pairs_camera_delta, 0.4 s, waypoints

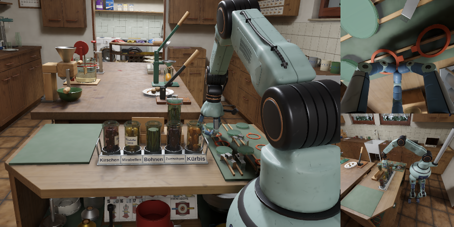R 168 91 1191, -3 95 31, -71 20 -67, 4, tips 0 -11 132, 8 6 132, -7 5 132. Base. Camera 465, 3 -95 -30

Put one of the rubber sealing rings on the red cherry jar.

position x=-5 y=-89 z=-37 rotation rx=-0.3 ry=-0.4 rz=-0.2 grip=-4 thumb thumb_x=+0 thumb_y=+5 thumb_z=-3 index index_x=-5 index_y=-5 index_z=-4 middle middle_x=+4 middle_y=-4 middle_z=-4 | base forward=+0 left=+0 turn_left=+0.0
